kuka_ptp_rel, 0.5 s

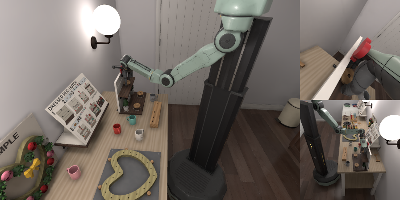R joints 78 40 65 -30 -84 59, 136 -721 230, 4 -4 -100, -75 -66 0, 68, tips 19 7 149, 31 93 150, 8 96 149, -13 49 75. Torso joints 758. Base. Camera 913 240 896, -61 -54 -58, -66 75 -1

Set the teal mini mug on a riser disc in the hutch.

PTP_REL {A1 0.00, A2 0.16, A3 0.50, A4 0.04, A5 -0.56, A6 -0.33}
GRIP(78.9)
SET_thumb({thumb_x 0.5, thumb_y 1.2, thumb_z 0.0})
SET_index({index_x -1.0, index_y 5.9, index_z -0.9})
SET_middle({middle_x 0.0, middle_y 3.8, middle_z -0.6})
SET_ring({ring_x 0.0, ring_y -0.2, ring_z 1.3})
